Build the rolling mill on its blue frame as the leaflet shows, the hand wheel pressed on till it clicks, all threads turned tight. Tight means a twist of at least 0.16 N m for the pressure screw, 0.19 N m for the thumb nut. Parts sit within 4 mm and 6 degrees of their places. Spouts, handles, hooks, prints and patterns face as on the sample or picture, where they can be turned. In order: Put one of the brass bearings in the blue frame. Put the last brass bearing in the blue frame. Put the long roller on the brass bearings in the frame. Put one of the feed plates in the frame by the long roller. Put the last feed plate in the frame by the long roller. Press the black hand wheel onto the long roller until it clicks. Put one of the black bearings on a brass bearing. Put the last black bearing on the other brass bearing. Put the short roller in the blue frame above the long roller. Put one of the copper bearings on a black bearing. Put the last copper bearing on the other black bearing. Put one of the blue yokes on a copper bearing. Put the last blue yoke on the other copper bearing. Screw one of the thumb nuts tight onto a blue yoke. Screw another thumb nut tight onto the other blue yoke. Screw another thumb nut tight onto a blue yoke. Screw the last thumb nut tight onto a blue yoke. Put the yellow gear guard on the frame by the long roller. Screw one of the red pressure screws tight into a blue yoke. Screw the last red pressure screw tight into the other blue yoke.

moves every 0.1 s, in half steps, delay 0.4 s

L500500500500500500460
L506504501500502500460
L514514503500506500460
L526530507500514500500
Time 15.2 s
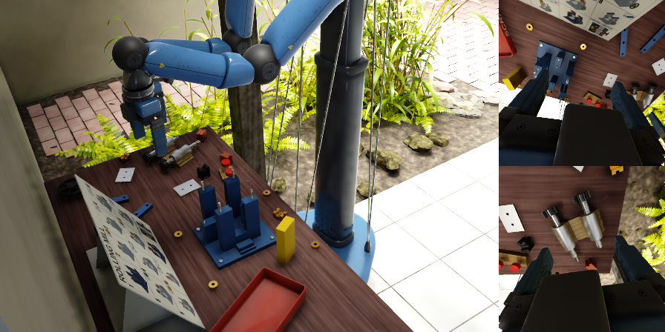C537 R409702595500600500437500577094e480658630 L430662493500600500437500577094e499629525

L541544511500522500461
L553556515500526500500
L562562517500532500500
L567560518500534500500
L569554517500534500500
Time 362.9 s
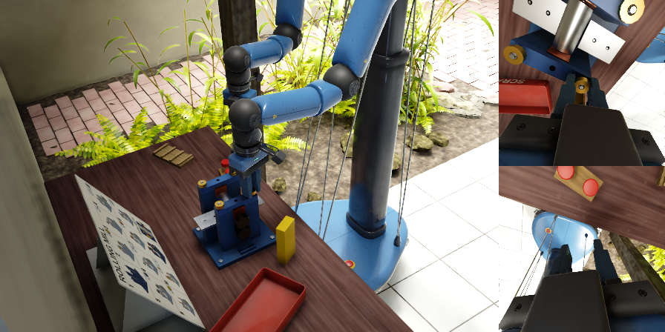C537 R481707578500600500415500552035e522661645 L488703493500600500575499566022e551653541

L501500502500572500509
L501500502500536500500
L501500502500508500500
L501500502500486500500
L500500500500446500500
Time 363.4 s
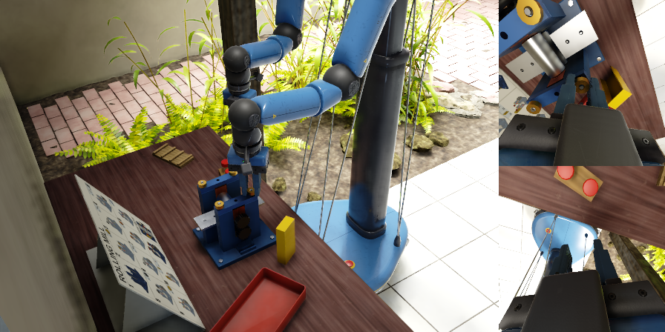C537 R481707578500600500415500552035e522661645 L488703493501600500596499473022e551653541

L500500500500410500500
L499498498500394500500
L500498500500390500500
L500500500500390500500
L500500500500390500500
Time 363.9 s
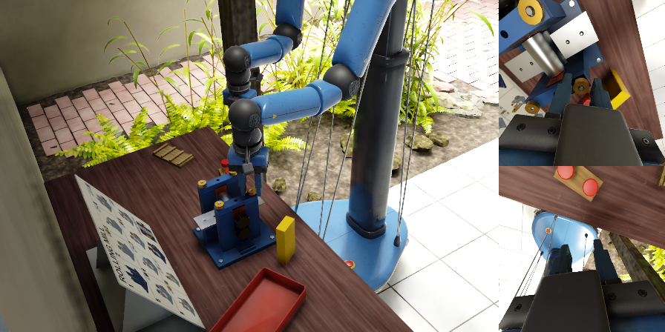C537 R481707578500600500415500552035e522661645 L488703493501600500600499492031e551653541

L500498500500390500500
L500498500500390500500
L501500502500390500500
L500500500500390500500
L500500500500392500500
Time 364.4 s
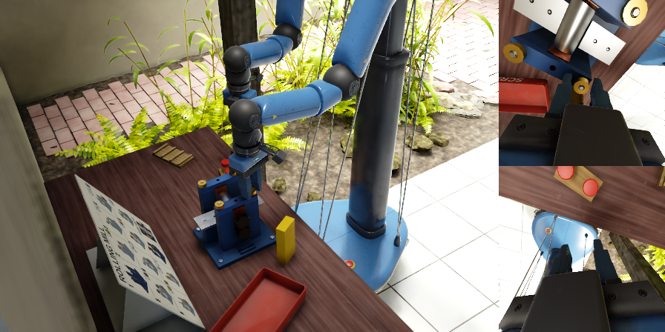C537 R481707578500600500415500552035e522661645 L488703493500600501557499582031e551653541

L500500500500392500500
L500500500500390500500
L500498500500390500500
L500498500500390500500
L500500500500390500500
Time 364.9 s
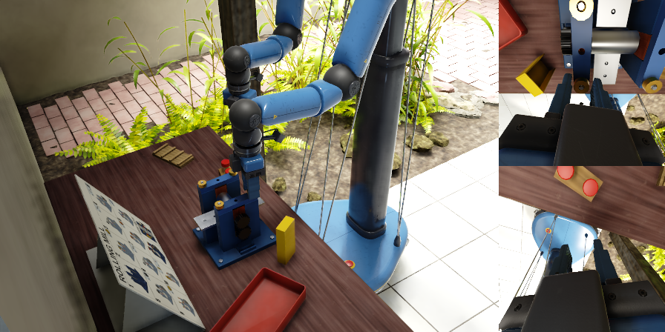C537 R481707578500600500415500552035e522661645 L488703493500600500459500591031e551653541

L501500502500390500500
L501500502500390500500
L500498500500392500500
L500498500500390500500
L500500500500390500500
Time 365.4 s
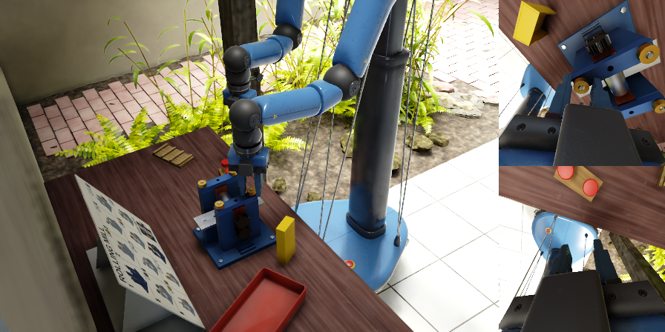C537 R481707578500600500415500552035e522661645 L488703493500600500400500510031e551653541

L500500500500390500500
L500500500500390500500
L500498500500390500500
L500498500500390500500
L500500500500398500494
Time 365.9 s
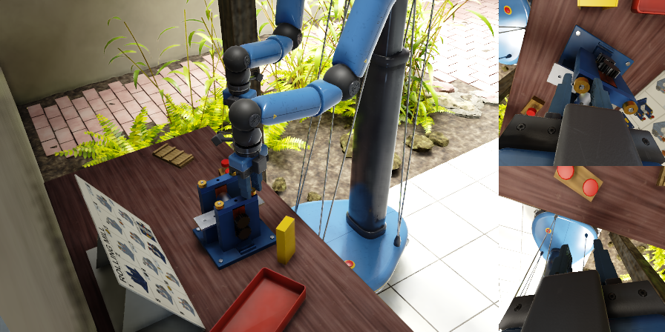C537 R481707578500600500415500552035e522661645 L488703493500600500441500419031e551653541

L501500502500434500500
L500500500500472500500
L500500500
L500498500500500500494
hold
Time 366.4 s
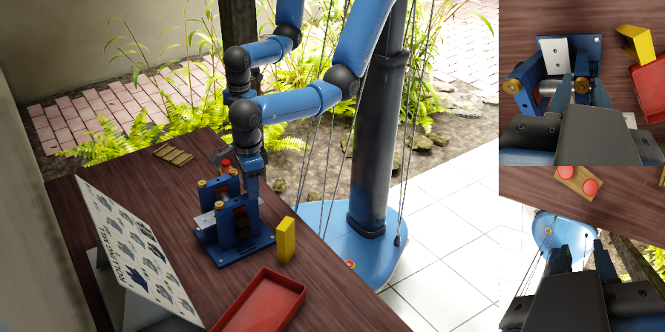C537 R481707578500600500415500552035e522661645 L488703493500600500534500406031e551653541

L501498502500500500494
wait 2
L501498502500548500500
L501498502500594500500
L501500502500608500500
L500500500500608500500
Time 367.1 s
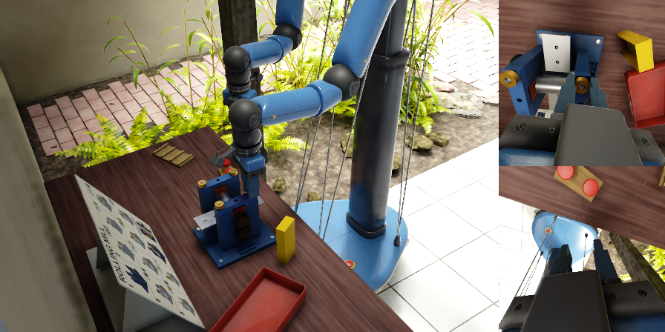C537 R481707577500600500415500552035e522661645 L488703493500600500540500409022e551653541

L500498500500610500500
L500498500500610500500
L500498500501610502500
L500498500501610502500
L500498500500610500500
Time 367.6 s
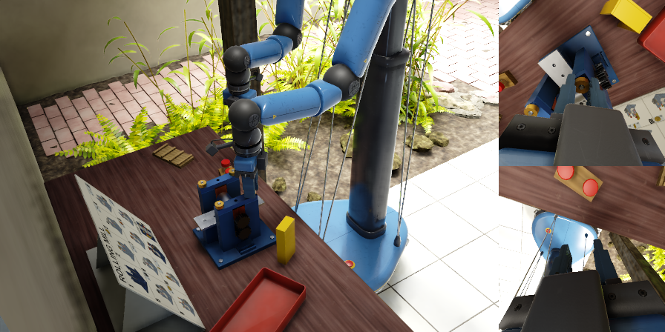C537 R481707578500600500415500552035e522661645 L488703493500600500466500406022e551653541

L500500500500610500500
L500500500501610502500
L500500500501610502500
L500500500500610500500
L500500500500610500500
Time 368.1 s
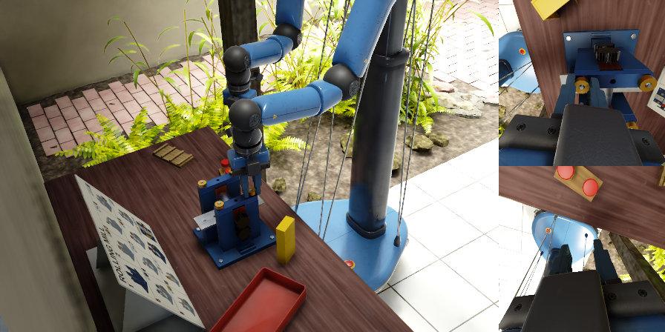C537 R481707578500600500415500552035e522661645 L488703493500600500402500482022e551653541

L500500500501610502500
L500500500501610502500
L498500501501610502500
L498500501501610502500
L498500501501610502500
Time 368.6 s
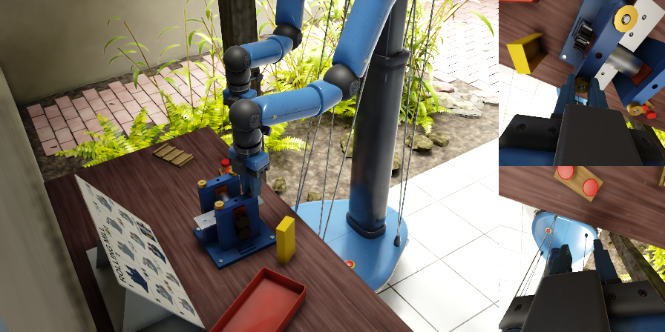C537 R481707578500600500415500552035e522661645 L488703493500600500435500576022e551653541

L498500501501610502500
L498500501500610500500
L498500501500610500500
L498500501501610502500
L498500501501610502500
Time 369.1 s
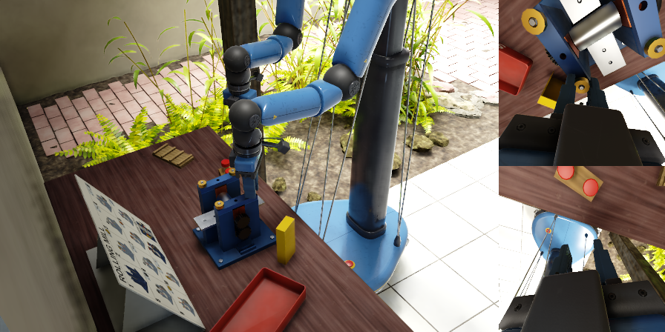C537 R481707578500600500415500552035e522661645 L488704493500600501532499595022e551653541

L501500502500610500500
L501500502500604500510
L499500503500572500509
L499500503500536500500
L500498500500508500500
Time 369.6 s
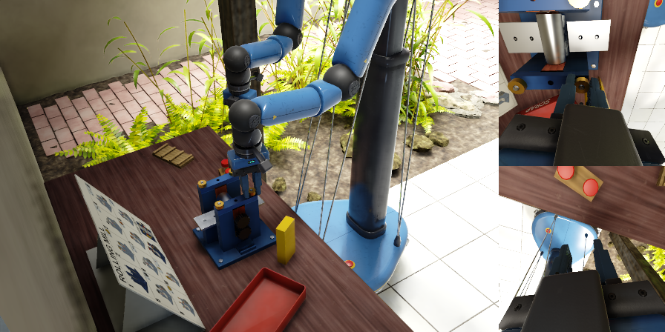C537 R481707578500600500415500552035e522661645 L488704493500600500598500520022e551653541

L502498499500488500500
L502500499500450500500
L500500500500416500500
L500500500500402500500
L500498500500400500500
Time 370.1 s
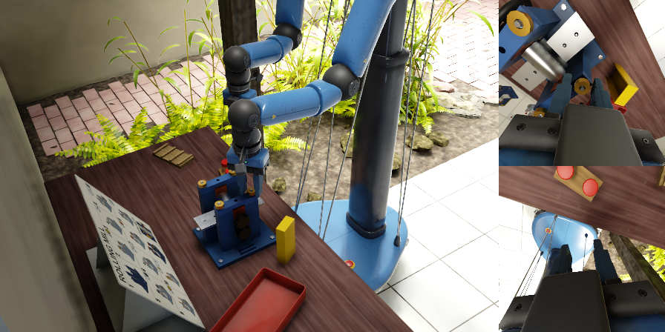C537 R481707578500600500415500552035e522661645 L487704493501600500594499465032e550653541

L501498502500400500500
L500500500500400500500
L500500500500398500500
L500498500500398500500
L500500500500400500500
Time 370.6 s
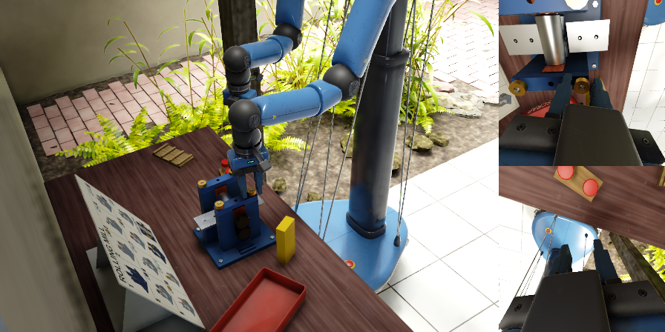C537 R481707578500600500415500552035e522661645 L488704493500600500593499536031e551653541

L500500500500400500500
L501500502500400500500
L501498502500400500500
L500498500500398500500
L500500500502400499500
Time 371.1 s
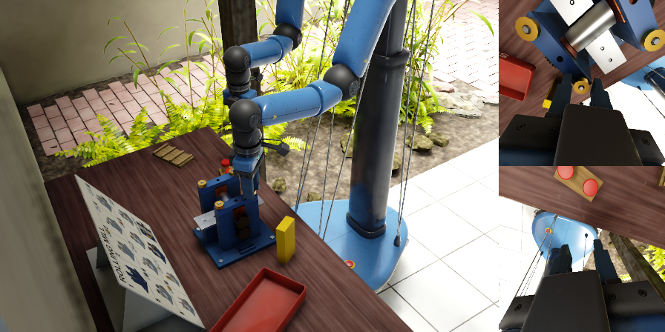C537 R481707578500600500415500552035e522661645 L488704493500600500524500597031e551653541

L500500500502400499500
L500500500500406500494
L500500500500438500500
L500498500500474500500
L500498500
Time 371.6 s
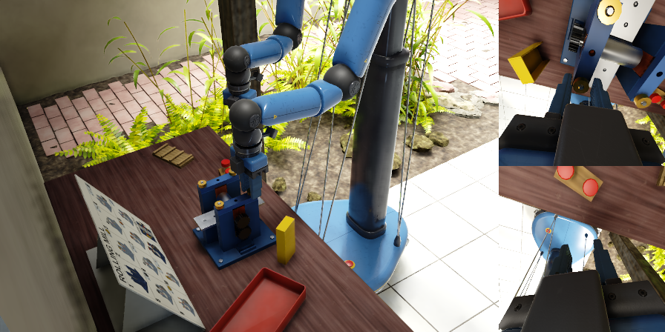C537 R481707578500600500415500552035e522661645 L488704493500600501434499575031e551653541

L500500500500500500494
L500500500500500500494
hold
hold
L500500500500500500494
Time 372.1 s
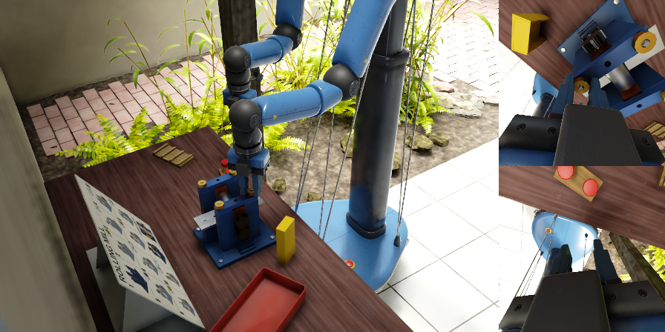C537 R481707578500600500415500552035e522661645 L488703493500600501407500537025e551653541

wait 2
L500500500500542500500
L500500500500584500500
L500500500500598500500
L500500500500600500500
L500500500500600500500
L500500500501598502500
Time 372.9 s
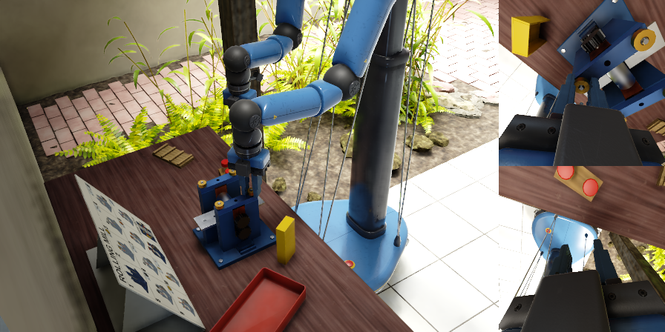C537 R481707578500600500415500552035e522661645 L488704493500600501412500548022e551653541

L500500500501598502500
L500500500500600500500
L500500500500600500500
L500500500500600500500
L500500500500600500500
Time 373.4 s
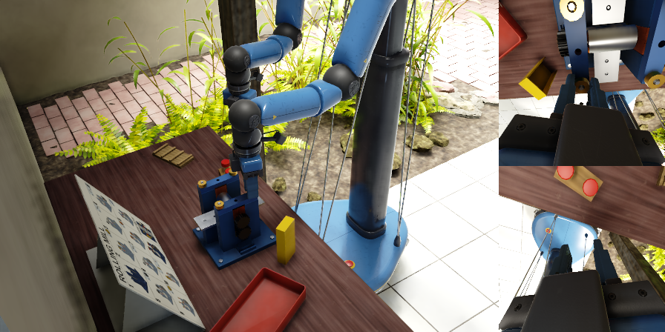C537 R481707578500600500415500552035e522661645 L488704493500600501486499599022e551653541

L500500500500592500500
L500500500501556502500
L500500500501520502500
hold
hold
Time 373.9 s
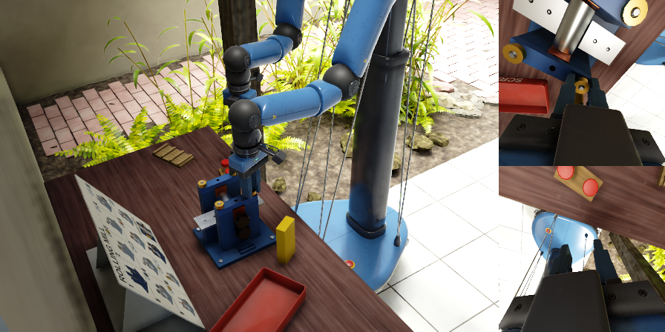C537 R481707578500600500415500552035e522661645 L488704493501600501573499569022e550653541

L500500500500530500500
L500500500500554500500
L500500500500540500500
L500500500500516500500
hold
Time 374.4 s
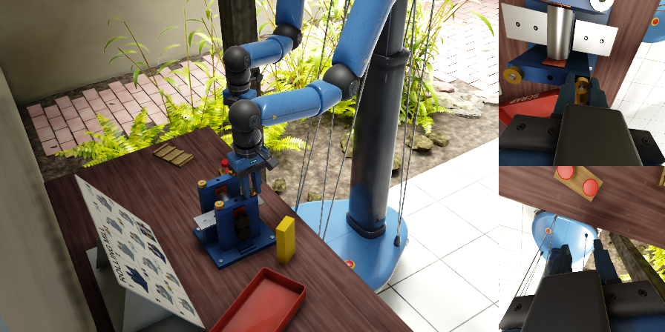C537 R481707578500600500415500552035e522661645 L488704493500600501587499549022e551653541

hold
L500500500500502500510
L500500500500502500509
hold
hold
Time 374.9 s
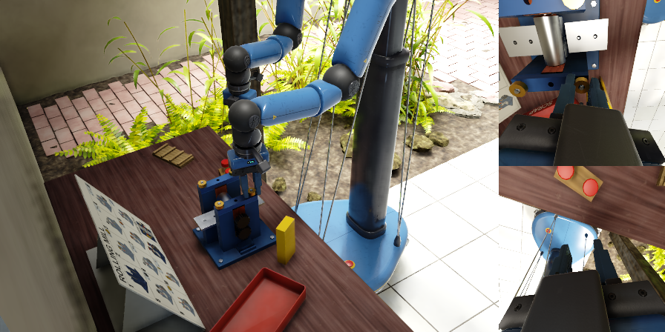C537 R481707578500600500415500552035e522661645 L488704493501600501597499525023e550653541

hold
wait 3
L501488502
L501476502500500500540
L503470498500496500500
L509472492500490500500
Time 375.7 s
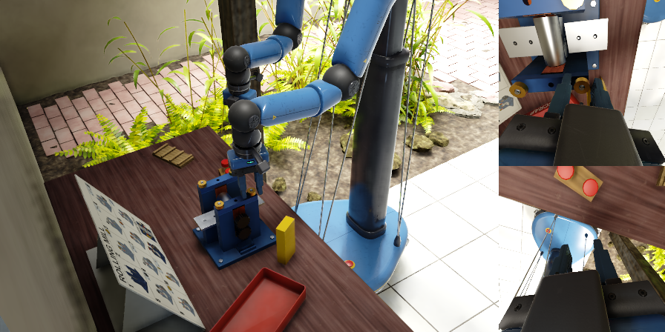C537 R481707578500600500415500552035e522661645 L488704493501600501597499524032e550653541

L519484482500480500500
L531496474500470500500
L536504471500466500500
L535508469500466500500
L535510469500466500500
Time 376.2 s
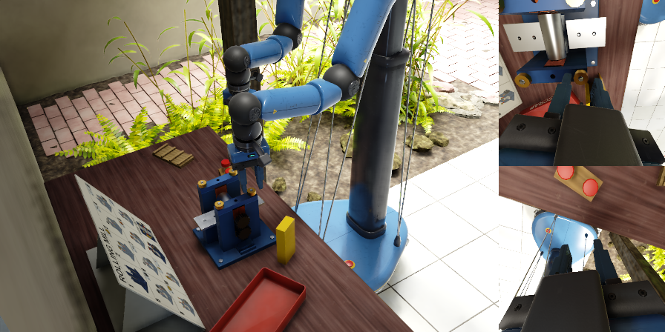C537 R481707578500600500415500552035e522661645 L489698492500600501596499527034e550653540

L535510469500464500500
L535512469499464498500
L535512469499466498500
L535516469500466500500
L534518472500468500500
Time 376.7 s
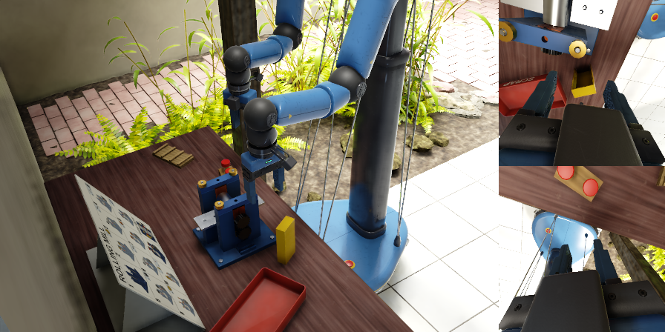C537 R481707578500600500415500552035e522661645 L498699484500600501583500555072e554653538

L527520479500476500500
L517518486498484501500
L507510493497492499500
L502502499
L498500501500500500500
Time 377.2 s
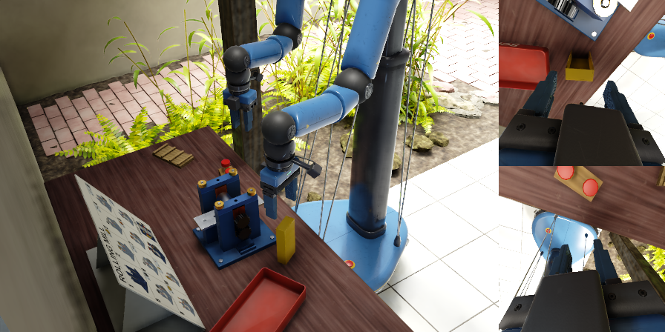C537 R481707578500600500415500552035e522661645 L507703476500600501561499579072e558654536

hold
hold
L500506500
L500516500
L498530501
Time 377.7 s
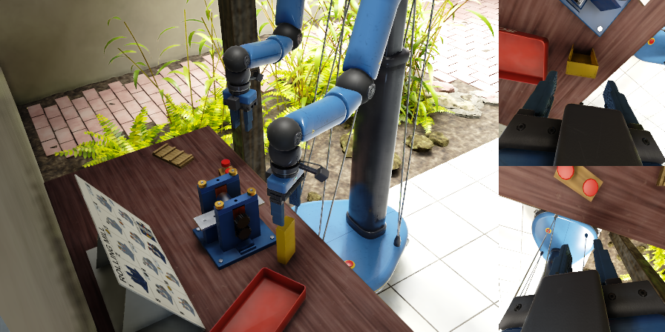C537 R481707578500600500415500552035e522661645 L509706474500600500554500584072e559654536

L498538501500498500500
L500538500
L500532500
L501526502
L501518502
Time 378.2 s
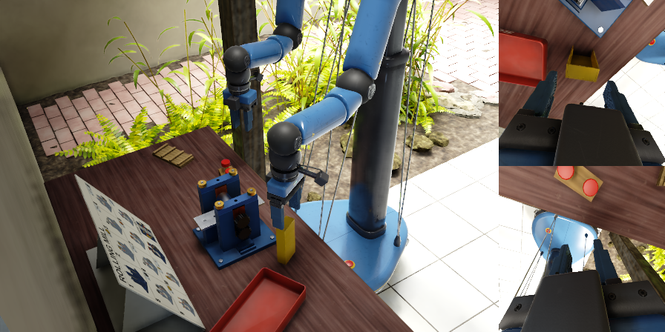C537 R481707578500600500415500552035e522661645 L509710474500600500554500584072e559654536

L500510500
hold
hold
L500498500500500500460
L501498502500500500460
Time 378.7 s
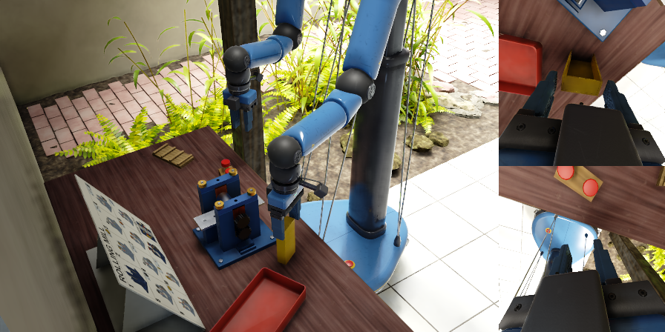C537 R481707578500600500415500552035e522661645 L509718474500600500554500584072e559654536

L501500502500500500460
L500500500500500500460
L500500500500500500490
L500500500500500500490
L500500500500500500490
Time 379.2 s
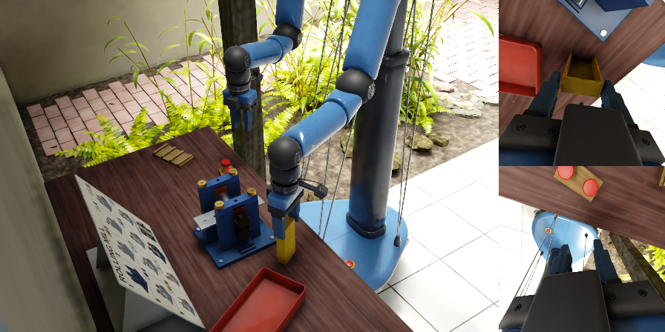C537 R481707578500600500415500552035e522661645 L509718474500600500554500584056e559654536

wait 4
L500490500
L498478501500502500500
L487472499500508500500
L474470498500516500500
L460474498500524500500
L450480497500530500500
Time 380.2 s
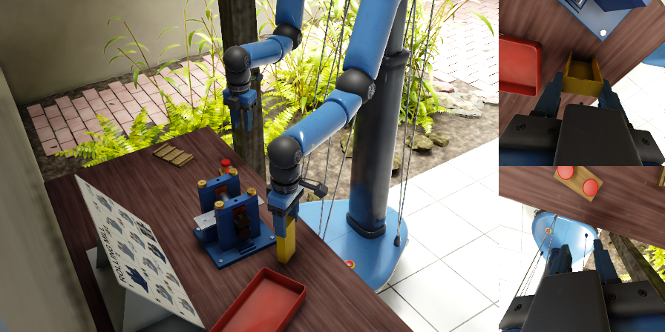C537 R481707578500600500415500552035e522661645 L509717474500600500554500584054e559654536

L447486497501532502500
L446488495501532502500
L447492497500532500500
L448494498498532501500
L461498500498524501500
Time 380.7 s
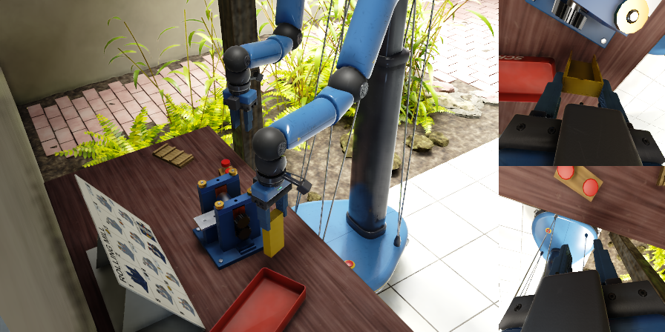C537 R481707578500600500415500552035e522661645 L499711473500600500570499572054e554651533

L476502499500516500500
L490504499
hold
hold
hold
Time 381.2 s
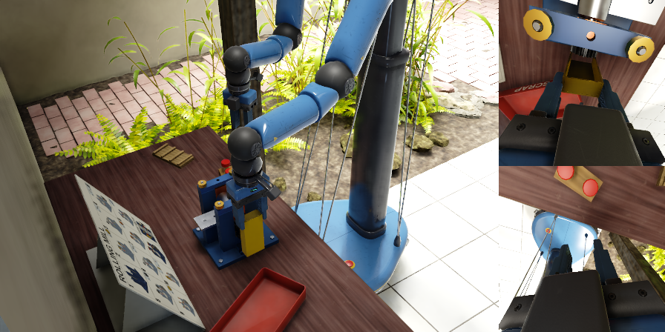C537 R481707578500600500415500552035e522661645 L487710473500600500586500550054e544645528

L500498500
L498498501
L495500511
L490500521
L486500529498500501500
L482500531
L486506526
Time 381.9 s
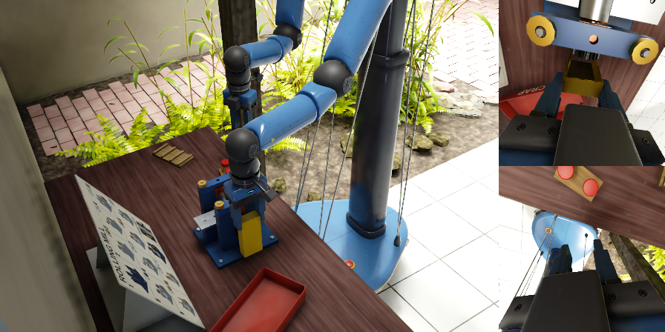C537 R481707578500600500415500552035e522661645 L486710473500600501587499549054e543643527

L492514517
L497518507
L498518501
L500510500
hold
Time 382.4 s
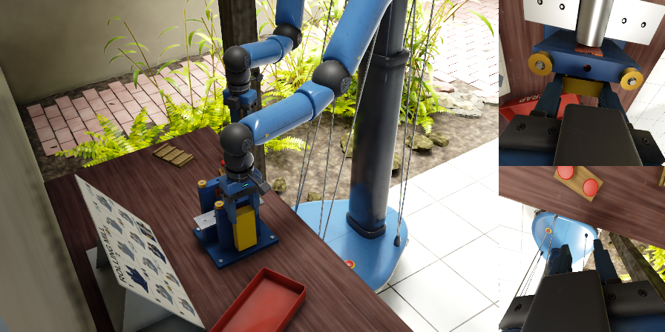C537 R481707578500600500415500552035e522661645 L482711479500600500587500549054e543645531

hold
L500502500500500500511
hold
hold
hold
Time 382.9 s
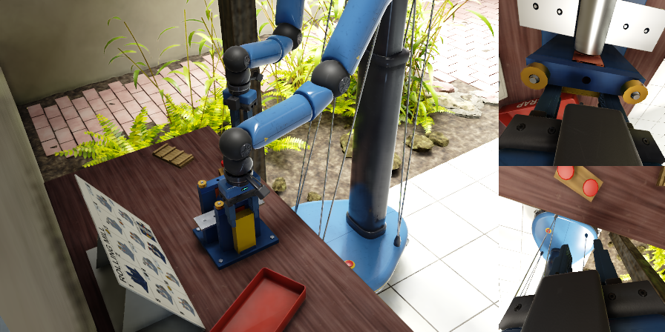C537 R481707578500600500415500552035e522661645 L481715480500600500587500549054e542645531

hold
hold
hold
hold
hold
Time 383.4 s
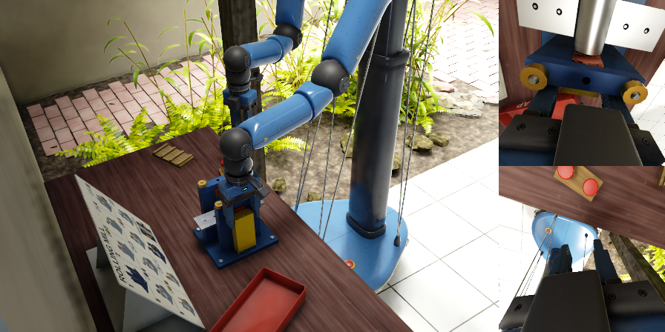C537 R481707578500600500415500552035e522661645 L481715480500600500587500549065e542645531

R502500511500502500500 L500486500
R504502524500504500500 L500472500
R508504545500508500500 L501452502
R512506564500512500500 L501438502500500500481
R514508582500514500500 L501440502
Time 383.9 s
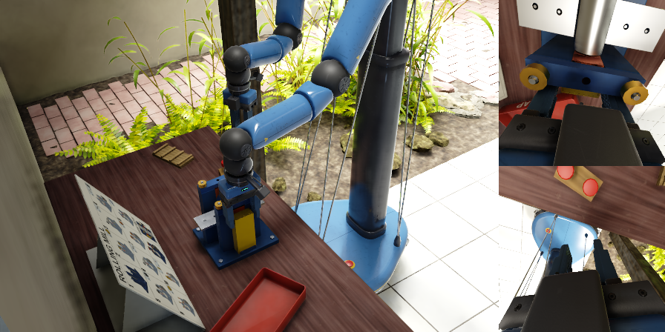C537 R481706578500600500415500552035e522661645 L481715480500600500587500549065e542645531

R515508591500516500500 L500452507
R516508595500518500500 L497466524500498500500
R515508594500518500500 L491476544500496500500
R513508585500514500500 L488482568502492499500
R512508569501512502500 L486486587502490499500
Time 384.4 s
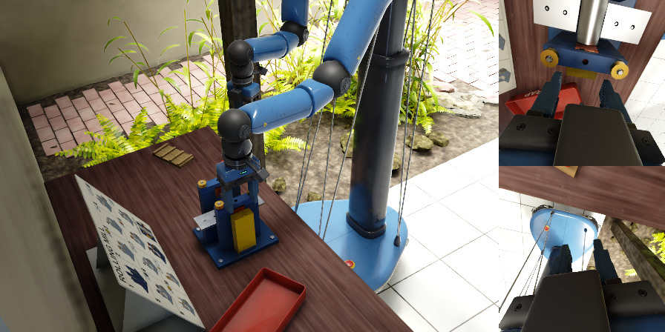C537 R484708594500600500420500561035e529663656 L481701480499600500587501549052e543646532

R509506549503510501500 L485492597500490500500
R505502533502506499500 L483496600500490500500
R503500515 L482506599500490500500
L484516598502490499500
L484526595502490499500
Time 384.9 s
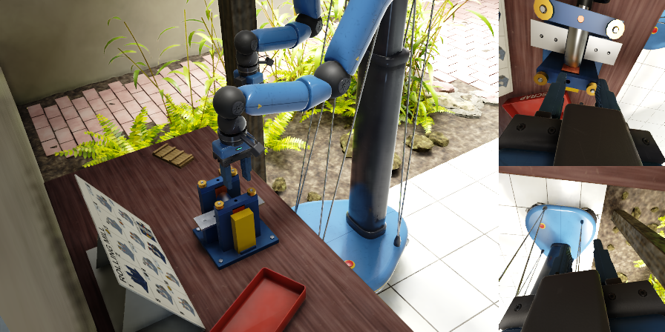C537 R488710616500600500430500571035e543662672 L479695498500600500584500554046e544650539

R500500500 L483532593500490500500
L485540592500490500500
L485546589501490502500
L486550584501492502500
R500500500 L486554579500492500500
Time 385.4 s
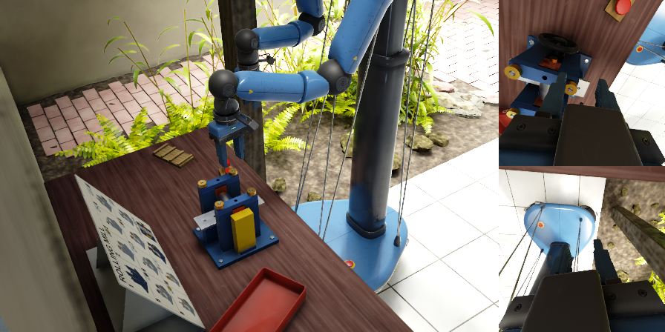C537 R488710619500600500431500573035e546661674 L474699525500600499578500562046e548654552

L488556565502492499500
L493554550503494501500
L494542531
L497530514
L499514503
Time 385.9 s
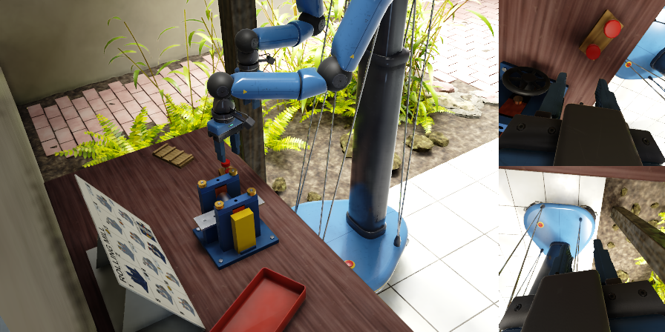C537 R489711619500600500431500572035e546661674 L470713548500600499573500569046e549656560

hold
hold
hold
hold
L500512500
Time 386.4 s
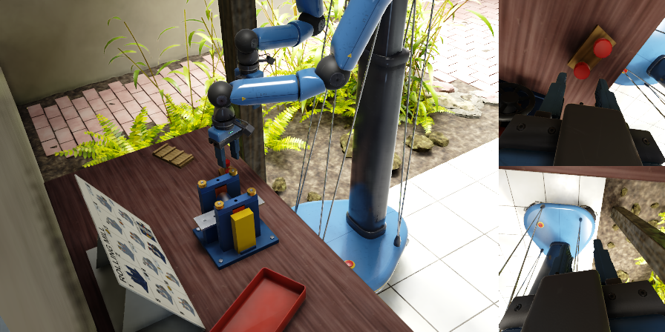C537 R488711619500600500431500572035e546661674 L469722554500600500571500570046e549656562

L501526502
L501536502
L498542501498498501500
L498538501
L500528500500500500500
L502514499
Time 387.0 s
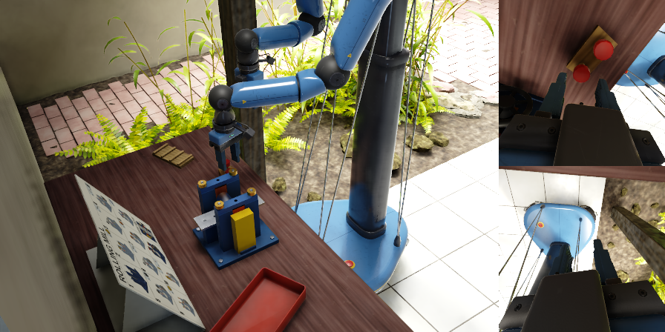C537 R488711619500600500431500572035e546661674 L470726554500600500571500570046e548656562

hold
L501500502
L501500502500500500494
hold
hold
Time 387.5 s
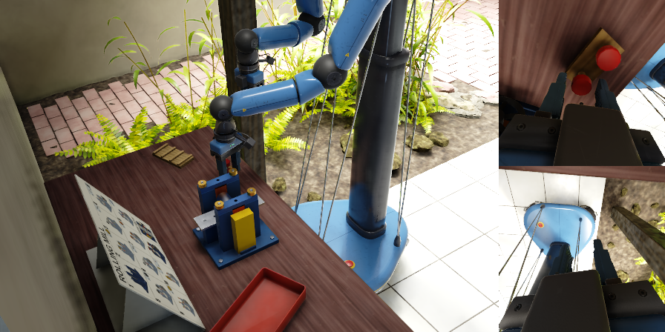C537 R488711619500600500431500572035e546661674 L469733554500600500571500571046e547655562

hold
L500500500500500500494
hold
L500500500500500500494
hold
L500498500500500500494
